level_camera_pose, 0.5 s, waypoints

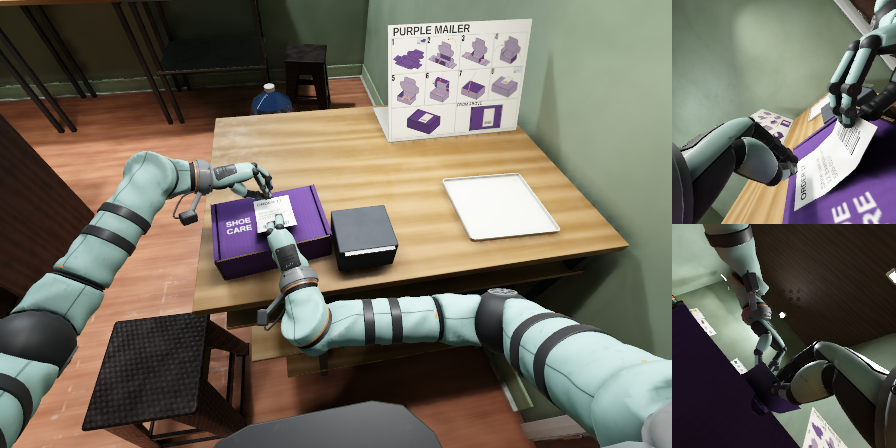R -105 467 357, -23 46 86, -23 -88 41, 0, tips 13 36 104, 17 45 105, 3 44 105. L -135 461 442, 51 85 16, -75 52 -41, 0, tips 11 -33 103, 18 -40 105, 4 -41 105. Base. Head -10 46. Camera 1387, 1 78 62, 100 -2 0
R474617339477546586477412541000t500500500i500500500m500500500 L466615360551585516425552459000t500500500i500500500m500500500 B500500500 E500500

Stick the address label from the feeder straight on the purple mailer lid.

Rt500499500i500501500m500501500 L468620361550585516425552459000t500497499i501499500
